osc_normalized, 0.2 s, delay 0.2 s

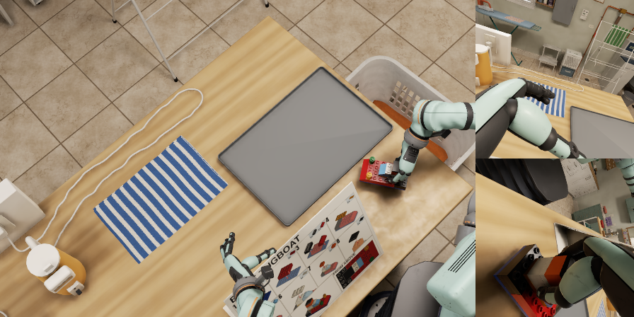R 283 -346 79, 34 3 -94, -9 100 0, 26, tips 12 20 104, 17 59 105, 3 59 105. L 547 43 362, -15 -84 -53, -98 6 19, 81, tips 13 10 103, 18 -89 104, 3 -90 105. Base. Camera 355 363 1701, 20 -35 -92, -94 -34 -8

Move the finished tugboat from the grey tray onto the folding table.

[-0.007, 0.002, -0.063, 0.010, 0.006, 0.005, 0.71, 0.000, 0.000, 0.000, 0.000, 0.000, 0.000, 0.000, 0.000, 0.000, 0.000, 0.000, 0.000, 0.000, 0.000, 0.000, -1.00, 0.000, 0.000, 0.000, 0.000, 0.000, 0.000, 0.000, 0.000, 0.000, 0.000, 0.000, 0.000]
